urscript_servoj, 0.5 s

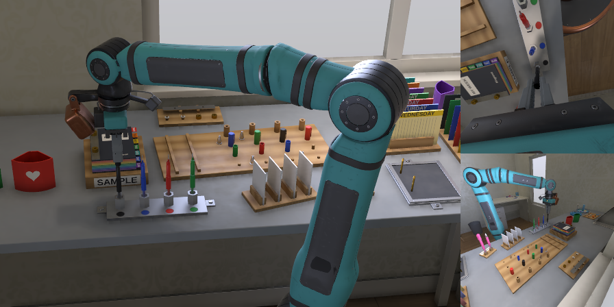R joints -73 -12 113 0 80 -36, 198 445 150, -1 -1 -100, -95 -32 1, 12. Camera -1189 -23 1047, 84 13 -52, 17 -98 3
servoj([-1.2713, -0.2123, 1.9684, 0.0019, 1.3942, -0.6291])
rq_move(227)

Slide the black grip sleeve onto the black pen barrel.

servoj([-1.2727, -0.2120, 1.9745, 0.0019, 1.3870, -0.6277])
rq_move(254)
